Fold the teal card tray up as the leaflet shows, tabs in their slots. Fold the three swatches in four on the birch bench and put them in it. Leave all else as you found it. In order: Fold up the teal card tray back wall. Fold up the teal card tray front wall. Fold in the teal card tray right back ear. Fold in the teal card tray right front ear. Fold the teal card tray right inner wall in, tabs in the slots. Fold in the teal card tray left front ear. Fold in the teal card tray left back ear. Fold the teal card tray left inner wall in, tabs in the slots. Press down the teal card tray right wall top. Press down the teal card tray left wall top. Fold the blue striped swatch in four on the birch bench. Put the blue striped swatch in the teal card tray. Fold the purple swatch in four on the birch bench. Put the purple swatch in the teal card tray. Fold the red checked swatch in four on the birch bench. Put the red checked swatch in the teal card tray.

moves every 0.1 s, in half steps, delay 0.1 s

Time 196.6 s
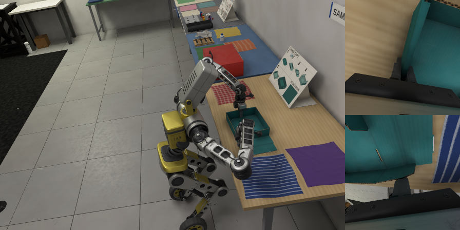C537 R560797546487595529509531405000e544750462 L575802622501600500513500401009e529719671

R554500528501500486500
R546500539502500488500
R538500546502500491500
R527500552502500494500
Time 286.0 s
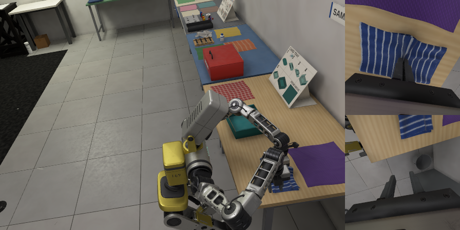C537 R576767439509600500600491502036e523727387 L601795492507600501506501400003e555726549

L501464498
L498464499
L500468500
L500474500
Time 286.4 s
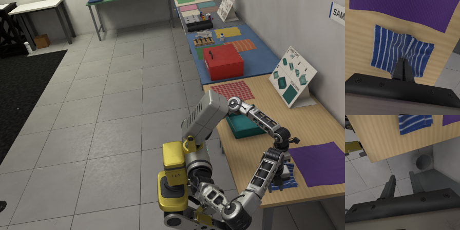C537 R576767439509600500600491503036e523727387 L601787492507600501506501400003e554723549

L500486500
hold
L500500500
hold
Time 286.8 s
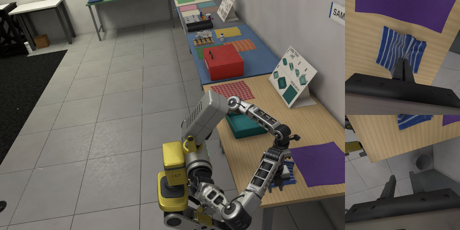C537 R576767439509600500600491503036e523727387 L601784492507600501506501400003e553723549

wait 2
L500492500
L500482500
L500474500
L500468500
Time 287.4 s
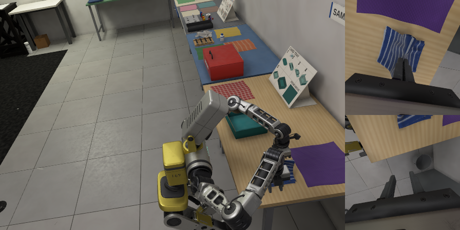C537 R576767439509600500600491502036e523727387 L601781492507600501506501400003e553722549

L500464500
L500464500
L500464500
L500466500
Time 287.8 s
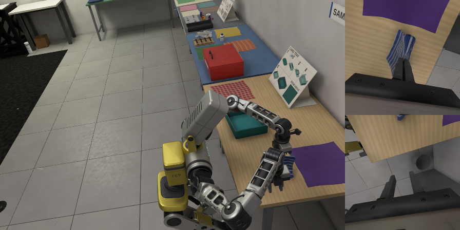C537 R576767439509600500600491502036e523727387 L601773492507600501506501400003e551720548

L500474500
L500482500
L500490500
hold
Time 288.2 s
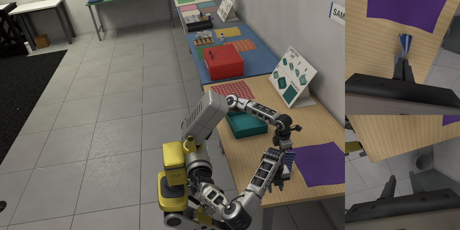C537 R576767439509600500600491502036e523727387 L601769492507600501506501400003e551719547

hold
hold
hold
hold
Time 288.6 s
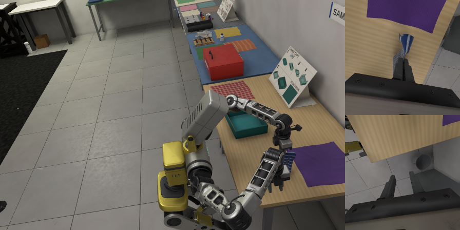C537 R576767439509600500600491502036e523727387 L601769492507600501506501400003e551719547

hold
hold
hold
hold
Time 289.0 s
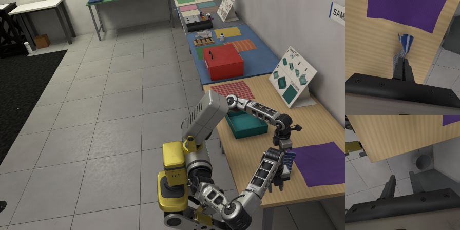C537 R576767439509600500600491502036e523727387 L601769492507600501506501400003e551719547

hold
hold
hold
hold
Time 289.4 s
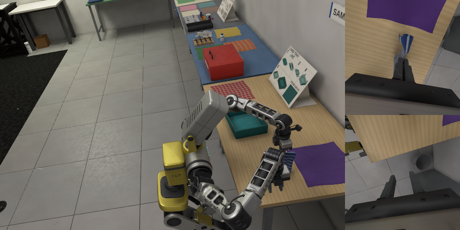C537 R576767439509600500600491502036e523727387 L601769492507600501506501400003e551719547

hold
L501506508493500499500
L499512517487500500500
L501518531480500499500
L499526540476500498500e501496592
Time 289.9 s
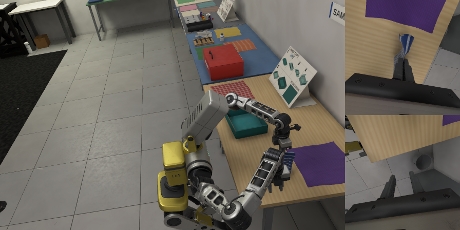C537 R576767439509600500600491503036e523727387 L601771495507600494506494400003e551718556

L496530553473500499500e496502604
L497530559472500500500e492514609
L497534562472500500500
L496538563473500499500
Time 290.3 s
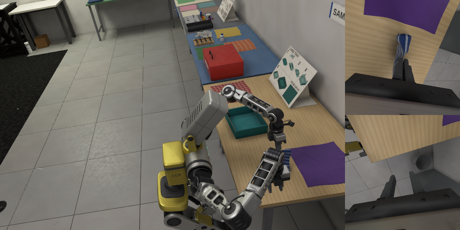C537 R576767439509600500600491502036e523727387 L600777507509596474506473404003e550721580

L496540563476500498500
L497542562477500500500
L497544559480500499500
L497544559481500498500
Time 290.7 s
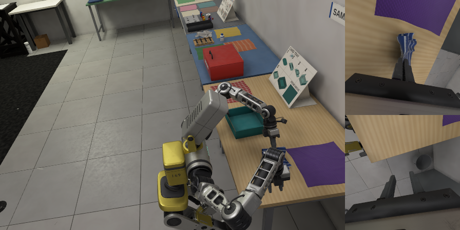C537 R576767439509600500600491502036e523727387 L599786520510589456506456410003e545730599

L498544554483500499500
L499544550487500500500
L498538542490500500500
L498528532490500500500
